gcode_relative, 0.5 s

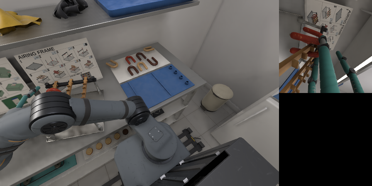R 510 385 214, 90 -31 -32, 43 77 46, 74. Base. Camera 4 132 667, 51 -30 -81, -50 -87 0

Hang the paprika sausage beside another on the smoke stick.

G91 G1 X-1.5 Y-1.1 Z-7.5 A0.5 B-0.2 C-0.5 S69.7
